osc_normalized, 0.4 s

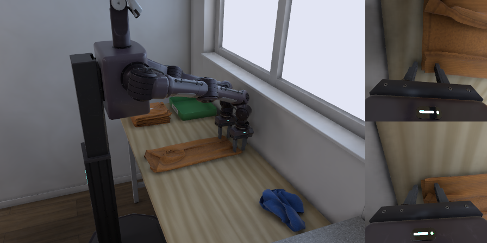R 599 -73 18, -5 0 -100, -100 -3 5, 43. L 590 76 18, -4 0 -100, -100 -3 4, 44. Base. Camera -168 -1279 892, 31 83 -45, 93 -36 -1

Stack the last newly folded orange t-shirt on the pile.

[-0.008, -0.001, -0.041, 0.000, 0.000, 0.000, 0.22, -0.003, 0.000, -0.034, 0.000, 0.000, 0.000, 0.20, 0.000, 0.000, 0.000]
